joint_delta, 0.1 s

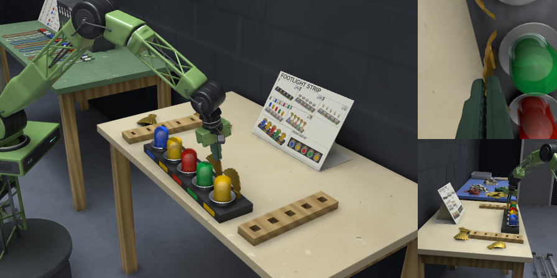R joints 14 44 80 10 52 26, 978 -202 118, 12 11 -99, -71 -68 -16, 3. Torso joints 547. Base. Camera 1223 -1720 959, -16 88 -44, 98 18 0

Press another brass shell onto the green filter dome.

R499501501500499500497
